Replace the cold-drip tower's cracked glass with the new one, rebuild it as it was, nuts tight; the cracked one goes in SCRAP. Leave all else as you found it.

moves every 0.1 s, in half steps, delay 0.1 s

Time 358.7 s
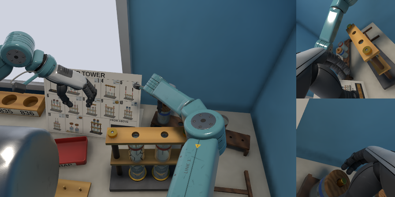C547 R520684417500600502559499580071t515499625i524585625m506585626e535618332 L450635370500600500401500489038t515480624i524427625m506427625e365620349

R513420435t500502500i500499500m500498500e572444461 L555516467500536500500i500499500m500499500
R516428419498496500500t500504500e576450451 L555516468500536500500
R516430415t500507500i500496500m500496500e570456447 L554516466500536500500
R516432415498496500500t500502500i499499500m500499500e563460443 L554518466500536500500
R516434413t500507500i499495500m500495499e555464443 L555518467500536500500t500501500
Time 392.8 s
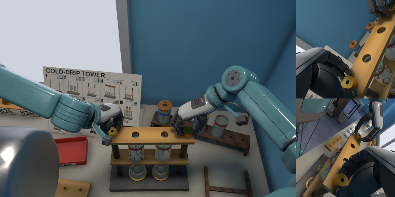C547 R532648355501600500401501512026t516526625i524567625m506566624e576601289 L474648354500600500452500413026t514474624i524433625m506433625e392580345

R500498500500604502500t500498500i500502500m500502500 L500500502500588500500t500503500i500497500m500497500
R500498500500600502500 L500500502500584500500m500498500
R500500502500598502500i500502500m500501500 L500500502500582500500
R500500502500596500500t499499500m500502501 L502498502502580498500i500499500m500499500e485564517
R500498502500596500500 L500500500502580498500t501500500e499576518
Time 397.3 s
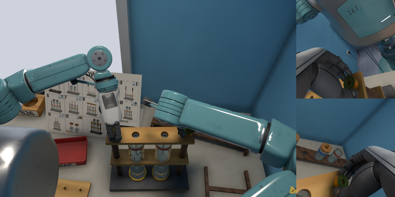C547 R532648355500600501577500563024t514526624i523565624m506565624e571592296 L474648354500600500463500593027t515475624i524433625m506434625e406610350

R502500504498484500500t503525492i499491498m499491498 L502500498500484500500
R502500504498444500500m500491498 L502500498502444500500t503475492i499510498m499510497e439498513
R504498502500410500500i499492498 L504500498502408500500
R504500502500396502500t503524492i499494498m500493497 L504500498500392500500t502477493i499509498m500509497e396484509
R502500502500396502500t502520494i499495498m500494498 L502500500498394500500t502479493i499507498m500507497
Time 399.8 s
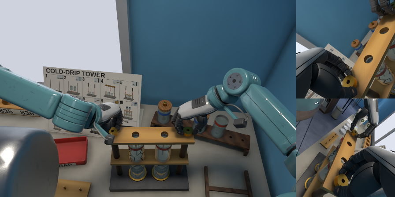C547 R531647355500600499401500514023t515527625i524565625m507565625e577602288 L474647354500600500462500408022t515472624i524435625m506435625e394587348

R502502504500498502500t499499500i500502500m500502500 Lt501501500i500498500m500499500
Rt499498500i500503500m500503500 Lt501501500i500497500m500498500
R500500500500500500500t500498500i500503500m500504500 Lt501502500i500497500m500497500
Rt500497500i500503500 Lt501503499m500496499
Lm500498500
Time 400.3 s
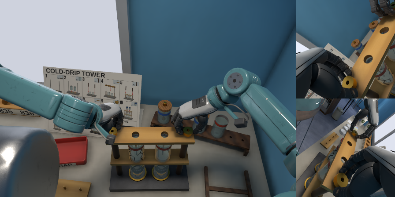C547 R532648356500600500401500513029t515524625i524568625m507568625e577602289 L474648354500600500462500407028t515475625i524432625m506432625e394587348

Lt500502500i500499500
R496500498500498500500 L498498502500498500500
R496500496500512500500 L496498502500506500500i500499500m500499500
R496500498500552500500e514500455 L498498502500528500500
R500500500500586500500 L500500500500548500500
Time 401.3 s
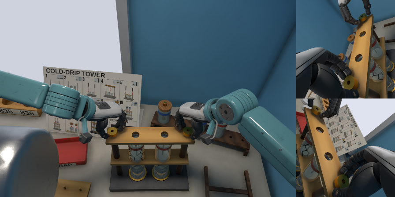C547 R531648355501600499446501584033t515522625i524571625m507570625e581604274 L474647354500600500423500436033t515477625i524430625m506429625e383591350

R502502502502588500500i500496500m500496500 L500502500500550500500i500504500m500504500
R500498504502554500500t500503499i499500500m499500500 L498500502500530500500t500499499i500499500m500499500
R500498502500510502500t501512497i499496499m499496499 L500500502500502500500t500493498i499501499m500501499
R502500500500460502500t502522493i499492498m499492497 L502500500500468500500t501484495i499506498m500506498
R502500500500424500500t502525492i499490497m500489496 L502500500500442500500t502478493i499510498m500509497
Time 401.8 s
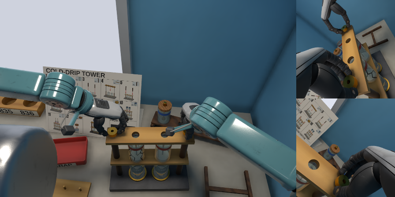C547 R531648355500600500499500600025t516527624i523567625m506568625e580602276 L474647354500600500407500463026t516473624i524432625m506432625e379595350

R502500502500408500500t501524491i499490497m500487495 L502500502500432500500t502478493i499510498m500508497e538464492
R502500504500404500500e496498508 L502500502500430500500t502477492i499510497m500508497
R500500504502402502500i499490497 L502500502502428500500
R500498504502400502500t500523492 L502500502502424500500t503477492
R500500504500396502500i499491498m500489496 L500500504502420500500
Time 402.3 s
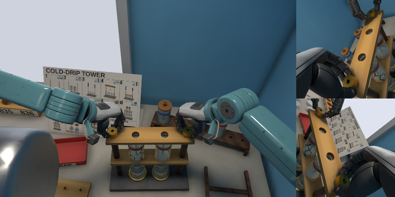C547 R531648354501600499429501570021t517529624i524564624m506566625e580603276 L474647354500600500442500418022t515471624i524435625m506435624e388587348

R498500504500390500500t500521493i499493498 L500498504500418500500
R496498504500398502500t500514496i499495499m500493498e468486584 L500498502500424500500t502484495i499507498m500506498
R496500504500438502500t500504499i500499499m500498499 L500500502502454500500t501495499i500502500m500502500
R496500504500488502500t499500500i500501500m500501500 L500500504502488500500t500501500i500499500m500499500
R496500504500548500500t499500500i500502500m500502500 L500500502502514500500t500501500i500498500m500499500
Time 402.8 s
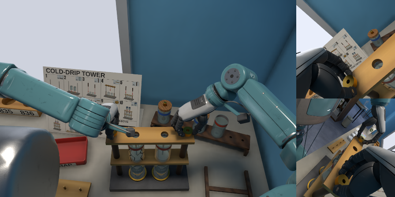C547 R531648355500600500400500494022t518528624i524564625m506566625e575601292 L474647354500600499501499400023t515472624i524434625m507434624e404585346

R498498504500590500500t499500499i500502500m500503500 L500500502500528500500t500501500i500498500m500498500
R500498500502606500500t499500499i500503500m500503500 L500500500500534500500t500501500i500497500m500497500e470494503
R498498500502604502500t500499499i500503500 L500500502500534500500i500499500
R498498500500600502500t500499500e512506445 L498500500500534500500t500500499m500499500
R500500502500598502500i500501500 L498500500500532500500m500501500
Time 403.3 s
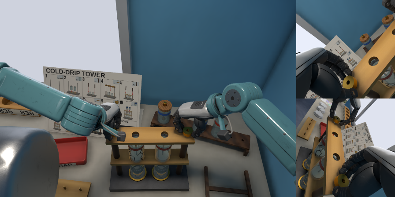C547 R531648355501600500421501561029t517525624i524567625m506570625e580603278 L474647354500600500478500402029t514475624i524431625m507431624e398585347

R500500502500596502500i500499500 L500500500500532500500
R500500500500596502500i500499500 L500500500500530500500
R502500502500596500500t500499500i500501500e493476524 L500500502500530500500
R500500502500602500500t499499500 L500500502500532500500
R500498502500606500500t499502501i500500501m500498501 L500500500500534500500t501503501i500501501m500501501
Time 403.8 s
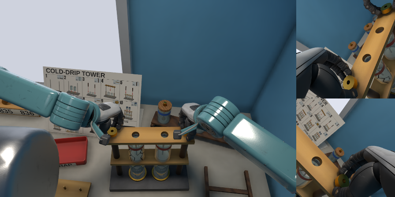C547 R531648355500600499496501600030t517524624i524568625m506570625e580602275 L474647354500600500451500413028t514475623i524432625m506432624e391587348

R500500502500610500500t499504501i500497501m500496501e460446590 L500500500500536500500i500503501m500503501
R500500502500606500500t499505500 L500500500500534500500
R500500500500568498500t500505499m500498499 L500500500500520500500t501493499i499502499m500502499
R500500500500518498500t501513496i499495498m500494497 L500500500t501483497i499506498m500506498
R502500500500466500500t502520494i498491497m499489496 L502500498500492500500t502475493i498510497m499510496
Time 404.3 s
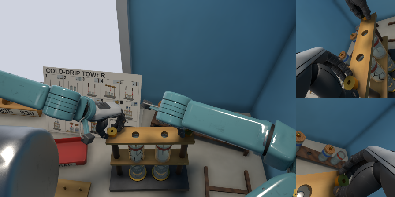C547 R531648355500600500573500568025t515527625i524566626m506568626e571591295 L474647355500600501429500430027t515477624i524434625m506435625e384590349

R502500500500426502500i498491497 L502500500500482500500t502476493i498512497m499511496
R502500500500408500500t501520494m500489496 L502500500500478500500t502476492i498513496
R502500500500404500500t501522492i499490497m500488495e532540420 L502498500500478500500m500511496
R500500500500404500500t501521493i499491498m500489496 L500500500500478500500i499512496m500510496
R500498500500404500500t500519494i499493498m500490496 L500500500500478500500t503478493i499511496m500509496
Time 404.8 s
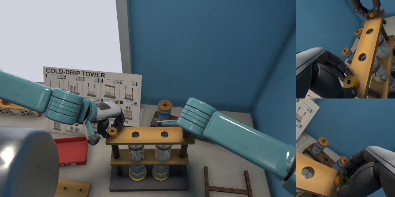C547 R531648355500600499522500598021t516529624i523564625m506566625e579599280 L474647354500600500439500421022t514472624i523435625m506437624e387589349

R500498502500404502500t500517495m500491497 L502500500500478500500t503480494i499510497m500508497
R500500502500406502500t500514496i499495499m500493498 L502500500500478500500t503483495i498508498m500507497
R500500502502406502500t500512497i499497499m500494498 L502500500500478500500t503485496i498506498m500506498
R500498502502412502500t499510497i500498499m500495498 L502498500500480500500t502487497i499506499m500504499
R500494504502442502500t499509497m500496498 L502496502500488500500t502489497e508488496
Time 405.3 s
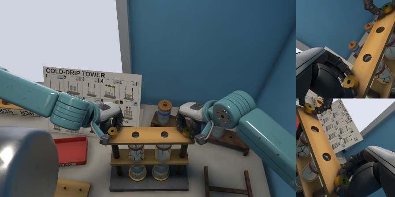C547 R531648355500600499440501580022t516528624i524564625m506566625e581604274 L474647354500600500456500410022t515473624i524435625m506436625e392587348

R498490504500476500500t499508498i500499500e495486514 L502492502m500505498
Rt499512497i499498500m500496498 L500492500i499505498
Rt500518495i499495499m499493497 Lt502490498m500504498
Rt501522494i499492498m499491497 Lt502487497i499506498m500505498
Rt501520494i499493498 Lt502482495i499509497m500507497
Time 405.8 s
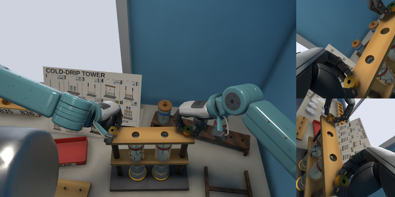C547 R531647355500600500421500562023t516528624i524564625m506566625e580602277 L474646354500600500461500408023t515473624i524435625m506436625e393585347

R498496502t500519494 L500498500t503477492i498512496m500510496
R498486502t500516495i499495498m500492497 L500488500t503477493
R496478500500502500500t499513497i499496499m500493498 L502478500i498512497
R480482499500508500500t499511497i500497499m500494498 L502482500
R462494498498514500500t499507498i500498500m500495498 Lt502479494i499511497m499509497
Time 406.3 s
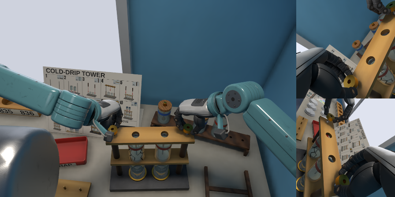C547 R531644355500600500422500562022t515529624i524564625m506566625e580601277 L474644354500600500461500408022t515472624i524435625m507437624e393584347

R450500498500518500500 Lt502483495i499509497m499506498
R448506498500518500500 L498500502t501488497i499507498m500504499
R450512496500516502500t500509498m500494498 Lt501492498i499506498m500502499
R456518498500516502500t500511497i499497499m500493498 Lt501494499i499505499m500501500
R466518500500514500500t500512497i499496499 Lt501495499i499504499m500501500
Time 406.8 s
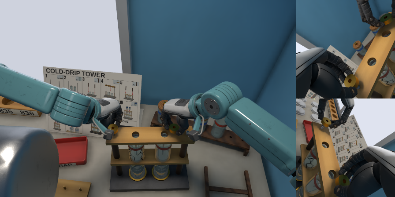C547 R519645355500600500431500573023t515528624i524565625m506567625e579599280 L474643355500600500461500408022t515472624i524434625m506437624e393584347

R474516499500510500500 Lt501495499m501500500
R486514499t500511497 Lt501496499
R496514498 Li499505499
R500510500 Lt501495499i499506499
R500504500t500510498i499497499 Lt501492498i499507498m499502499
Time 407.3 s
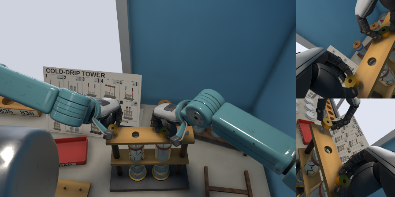C547 R513649354500600500437500578022t515529624i524564625m506567626e578599283 L474643355500600500461500408023t515473624i524434625m507436625e393584347

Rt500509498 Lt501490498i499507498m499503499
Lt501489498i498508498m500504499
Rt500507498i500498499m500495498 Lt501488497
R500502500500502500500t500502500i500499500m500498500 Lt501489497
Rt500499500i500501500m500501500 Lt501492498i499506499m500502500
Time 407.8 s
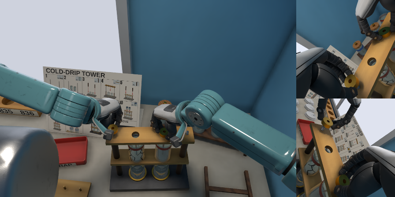C547 R513649354500600500437500578022t515528624i524565625m506567625e578599283 L474643355500600500461500408022t515472624i524434626m506438625e393584347

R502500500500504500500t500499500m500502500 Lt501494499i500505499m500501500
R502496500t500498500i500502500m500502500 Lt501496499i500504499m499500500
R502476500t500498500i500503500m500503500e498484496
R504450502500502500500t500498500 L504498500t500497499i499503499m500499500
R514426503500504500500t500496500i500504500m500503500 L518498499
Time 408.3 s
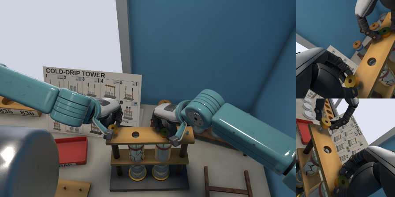C547 R513647354500600500439500579027t515526624i524567625m506569626e578598283 L474643355500600500461500408023t515473624i524434626m506437625e393584347

R524412507500508500500t500498500m500501500 L536500500i499505499m501500500
R537404510500512500500 L548504500t501493499i499507498m500502499
R543404512500514500500i500499500m501498500 L550508500t502489498i499508498m500505499
R541410510500514500500i500499500 L546512500500498498500t502487497m500505498e546522498
R536420508500512500500t500501500e492472498 L542518500t502488497m500503499e538536500
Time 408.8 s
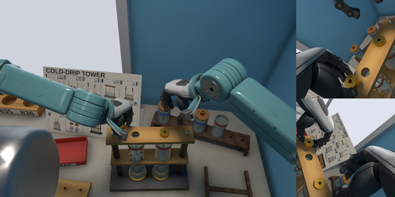C547 R521625356500600500446499584033t515523624i524570625m506571626e577592281 L483644355499600500461500408022t515473624i524435625m506437625e402586346

R528436509500510498500e490472500 L534518502t501491498i499505498m500501499e532534505
R520454507500508498500e492478502 L524514501t501494499i499505499e524530503
R510476504 L514514499t501496499i499504499m500501500e514526503
L504514500t501495499i499505499m500501500e506522504
L500510500i499504499e502518504
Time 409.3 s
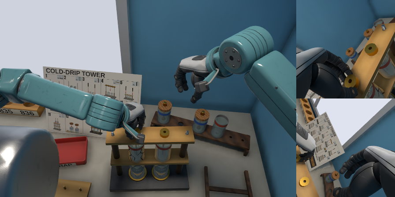C547 R527610358500600500453500588031t515524624i524570625m507570626e575587281 L491648355500600500462500408023t515473624i524434626m506437625e409594347

R500500500 Lt501495499e500508502
Lt501497499i499503499m500499500
hold
Lt501498500i500502500
Lt500499500i500501500m500501500
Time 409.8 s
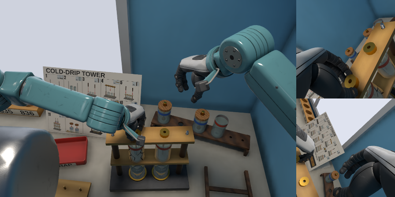C547 R527610358500600500453500588031t515524624i524570625m507570626e575587281 L491649355500600500462500408024t515473624i524434625m506436625e409596347

L500500500500498500500t500500501i500499500m500501500
L500500500500496500500t500501500m500499500
L500498500t500502500i500498500m500498500
L504482500t500502500i500497500m500497500
L508466500500498500500t500502500i500498500
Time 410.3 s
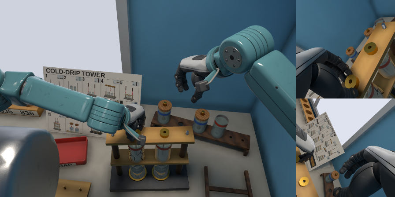C547 R527610358500600500453500588031t515524624i524570625m507570626e575587281 L491649355500600500464500407026t515475625i524432626m506435625e410596347

L510468500500496500500t500506500i500494500m500492500
L512480499500494500500t500501500i500499500m500496500
L512490501500490500500t500505500i500495500m500492500
L512496501500486500500t500501500i500499500m500498500
L512498501500484500500t500506500i500494500m500493500
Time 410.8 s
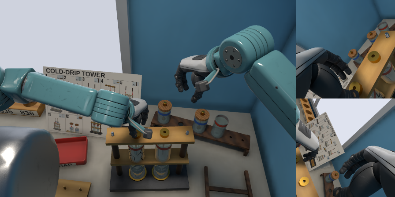C547 R527610358500600500453500588031t515524624i524570625m507570626e575587281 L494643355500600500468500405036t515479625i524428626m506428625e413593345

L512500499500482500500t500501500i500499500m500499500
L512502499500484500500t500506500i500494500m500494500
L514504499500484500500t500501500i500499500m500499500
L514506501500484500500t500506500i500494500m500494500
L516508499502484500500t500501500i500499500m500499500
